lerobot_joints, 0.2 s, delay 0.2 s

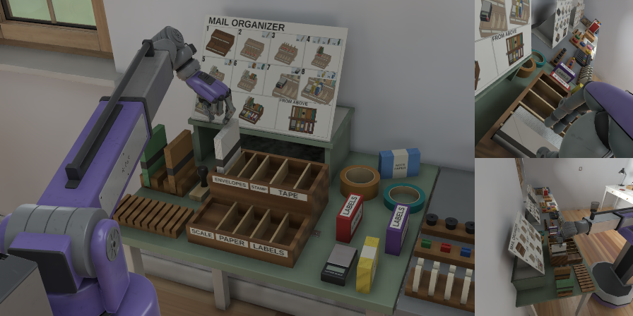R joints -14 95 195 -37 -101 98, 726 50 1035, 3 0 -100, 2 -100 0, 25, tips 15 27 122, 23 67 123, 7 68 123, -8 29 68, -18 32 60. Torso joints 676. Base. Camera -531 -626 1822, 75 38 -54, 41 -91 -7
{"j1.pos": -13.8, "j2.pos": 95.0, "j3.pos": 195.1, "j4.pos": -37.1, "j5.pos": -100.6, "j6.pos": 98.2, "grip.pos": 27, "thumb_x.pos": 14.9, "thumb_y.pos": 26.7, "thumb_z.pos": 122.0, "index_x.pos": 23.2, "index_y.pos": 66.8, "index_z.pos": 122.8, "middle_x.pos": 7.0, "middle_y.pos": 67.5, "middle_z.pos": 122.7, "ring_x.pos": -8.0, "ring_y.pos": 28.9, "ring_z.pos": 67.9, "little_x.pos": -17.6, "little_y.pos": 31.6, "little_z.pos": 59.9, "t1.pos": 675.7, "forward.pos": 0.0, "left.pos": 0.0, "turn_left.pos": 0.0}

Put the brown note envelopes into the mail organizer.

{"j1.pos": -20.3, "j2.pos": 93.5, "j3.pos": 234.3, "j4.pos": -35.6, "j5.pos": -105.9, "j6.pos": 106.2, "grip.pos": 29, "thumb_x.pos": 15.0, "thumb_y.pos": 25.7, "thumb_z.pos": 122.0, "index_x.pos": 23.3, "index_y.pos": 68.0, "index_z.pos": 123.2, "middle_x.pos": 6.0, "middle_y.pos": 68.5, "middle_z.pos": 122.7, "ring_x.pos": -8.8, "ring_y.pos": 30.0, "ring_z.pos": 73.9, "little_x.pos": -17.9, "little_y.pos": 32.7, "little_z.pos": 67.3, "t1.pos": 675.7, "forward.pos": 0.1, "left.pos": 0.1, "turn_left.pos": 0.0}
